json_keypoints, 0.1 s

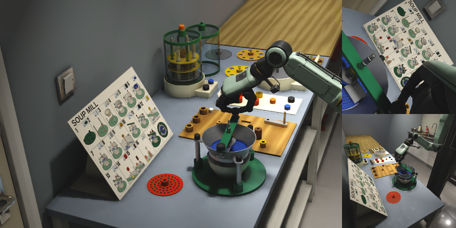R 567 33 180, 14 -21 -97, 91 42 4, 10, tips 22 35 129, 24 75 131, 8 54 76, -14 51 67. Base. Camera -66 1457 1059, 46 -74 -49, -87 -50 -6
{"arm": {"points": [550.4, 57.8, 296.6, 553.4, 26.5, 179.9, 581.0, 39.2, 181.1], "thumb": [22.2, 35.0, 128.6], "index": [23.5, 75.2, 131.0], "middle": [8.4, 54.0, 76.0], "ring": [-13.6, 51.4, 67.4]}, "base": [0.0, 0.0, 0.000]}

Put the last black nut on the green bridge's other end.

{"arm": {"points": [550.1, 57.8, 290.3, 557.9, 28.6, 173.7, 576.0, 37.0, 174.6], "thumb": [22.6, 38.4, 126.6], "index": [24.7, 68.6, 128.2], "middle": [8.4, 53.3, 75.8], "ring": [-13.6, 50.6, 67.9]}, "base": [-0.1, 0.0, 0.000]}
